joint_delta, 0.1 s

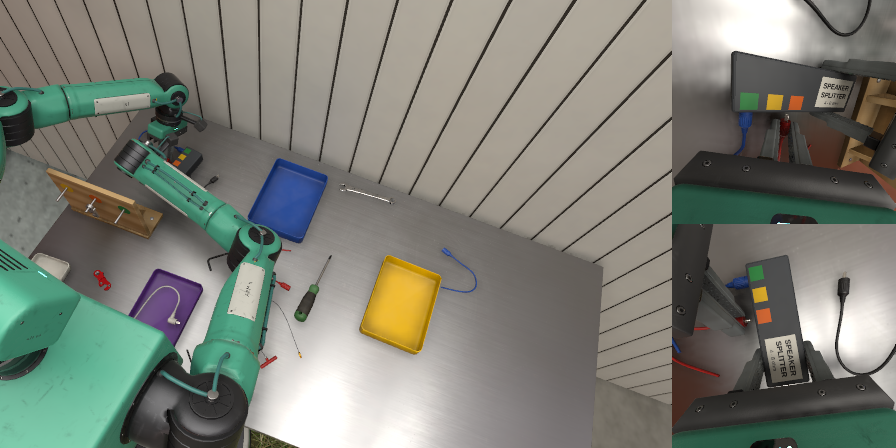R joints 62 -12 -84 67 39 -87 -97, 589 204 870, 36 -3 -93, -9 -100 0, 52. L joints 78 29 -99 61 -80 93 -64, 648 254 874, -41 1 -91, -91 9 40, 13. Torso joints 701. Base. Camera 54 -354 2016, 47 7 -88, 38 -92 13

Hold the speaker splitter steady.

R500500500500500500500489 L500499500503500500503488 B500500500
